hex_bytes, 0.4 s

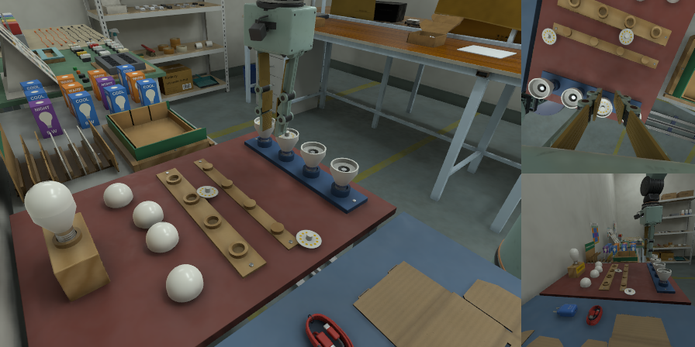R 29 312 660, -3 100 -2, -74 -1 67, 32. Base. Camera 436, 0 57 82, 100 0 0

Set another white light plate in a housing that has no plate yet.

C058DB9017D6899804D19800800800
